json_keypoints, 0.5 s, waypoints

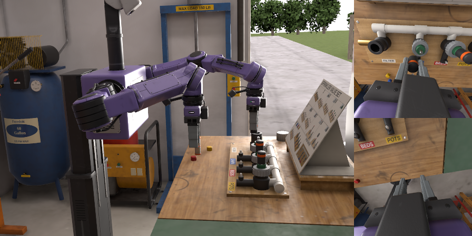R 391 -311 184, 0 0 -100, 0 -100 0, 39. L 591 23 149, -1 0 -100, -15 -99 0, 27. Base. Camera 536 -1516 553, -16 96 -23, 99 15 -4
{"right": {"points": [390.6, -311.3, 303.9, 390.7, -281.8, 183.9, 390.7, -340.7, 183.9]}, "left": {"points": [592.2, 22.1, 268.5, 587.3, -0.5, 148.5, 594.4, 45.6, 148.6]}, "base": [0.0, 0.0, 0.000]}

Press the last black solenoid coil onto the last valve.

{"right": {"points": [390.2, -310.9, 304.1, 390.3, -281.2, 184.2, 390.3, -340.1, 184.0]}, "left": {"points": [607.1, -1.9, 264.8, 603.6, -19.7, 144.8, 610.1, 16.5, 144.9]}}
